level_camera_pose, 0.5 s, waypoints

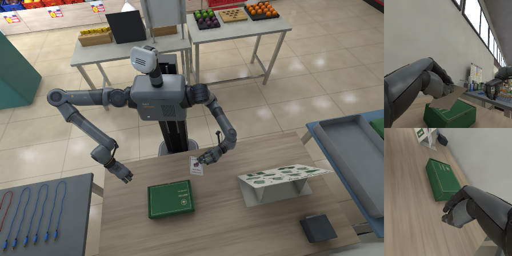R -413 1047 367, 0 100 0, 81 0 -59, 5, tips 17 36 124, 24 57 124, 6 58 125, -14 58 121. L 9 973 431, -91 30 -27, 1 69 73, 0, tips 17 -39 123, 24 -51 125, 6 -53 125, -14 -42 57. Base. Camera 1975, -3 83 55, 100 4 0
R397762342500600500581500441005t500500500i500500500m500500500r500500500 L502743358409530473501569573000t500500500i500500500m500500500r500500500 B500500500

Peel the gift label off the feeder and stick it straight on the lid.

Rt500499500 Lt503490497i499509496m500503498r500501500 B500500536
